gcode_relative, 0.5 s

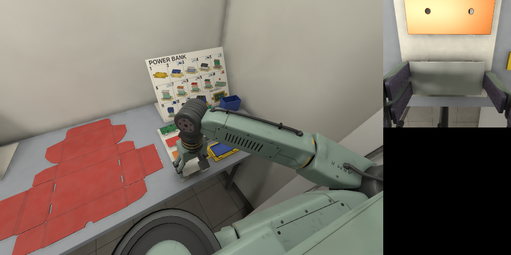R 463 -126 23, 0 0 -100, 9 -100 0, 87. Base. Head -22 46. Camera 231 -31 489, 64 -26 -72, -38 -93 0

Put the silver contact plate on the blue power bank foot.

G91 G1 X15.2 Y-68.5 Z23.9 A0.0 B0.0 C0.0 S82.7
